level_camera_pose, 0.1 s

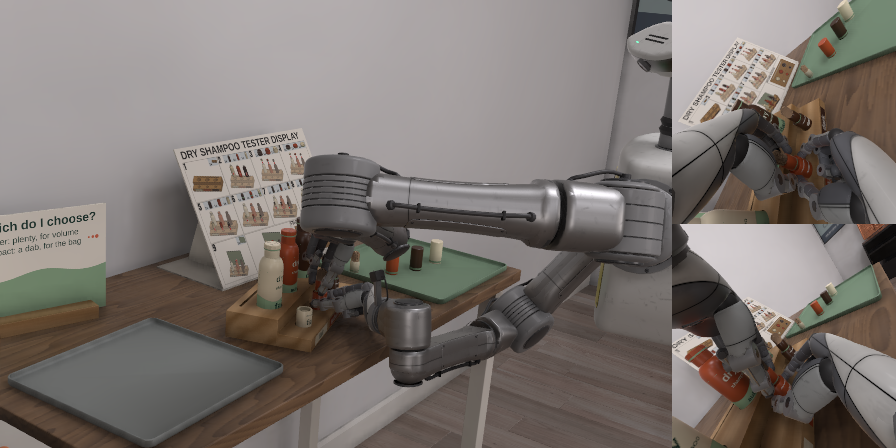R 19 615 1575, -90 26 36, 37 0 93, 11, tips 15 32 134, 17 69 135, 7 48 68, -11 46 60. L 15 581 1574, -28 96 0, 27 8 -96, 29, tips 15 -29 134, 25 -73 135, 7 -73 135, -11 -44 71. Base. Camera 1497, 2 28 96, 100 -7 0
R505654644410526536537500593011t500500500i500500500m500500500r500500500 L504645643472596500527508404029t500500500i500500500m500500500r500500500 B500500500

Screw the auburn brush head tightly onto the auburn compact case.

R505654644410526536537500593000t501516495i502486496 L504645644472596491557509418029
